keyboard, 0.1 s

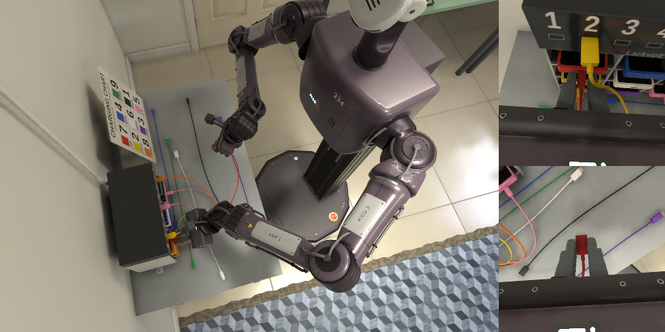R -70 1084 499, -41 90 11, 25 0 97, 14. L -184 1113 191, -74 64 -21, -26 1 96, 14. Base. Camera 1255, 3 93 37, 100 -4 0

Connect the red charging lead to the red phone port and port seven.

R> x14 L> z7
